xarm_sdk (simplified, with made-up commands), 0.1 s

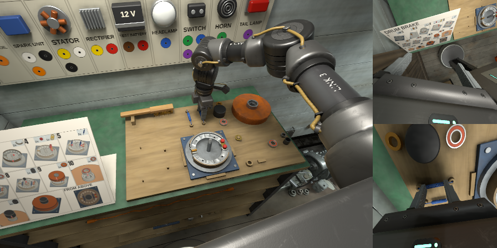R 623 -259 45, 0 1 -100, -100 10 0, 43. L 372 342 496, 16 -15 -97, -55 -84 4, 110. Base. Head -18 50. Camera 123 -24 630, 61 -20 -77, -31 -95 0
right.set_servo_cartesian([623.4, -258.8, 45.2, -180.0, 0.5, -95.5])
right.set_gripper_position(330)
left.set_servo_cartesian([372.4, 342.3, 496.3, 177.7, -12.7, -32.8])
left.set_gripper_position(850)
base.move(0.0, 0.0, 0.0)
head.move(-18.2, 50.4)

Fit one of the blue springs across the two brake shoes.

right.set_servo_cartesian([623.1, -258.6, 52.0, -180.0, 0.5, -95.5])
right.set_gripper_position(256)
left.set_servo_cartesian([372.4, 342.2, 496.3, 177.7, -12.7, -32.8])
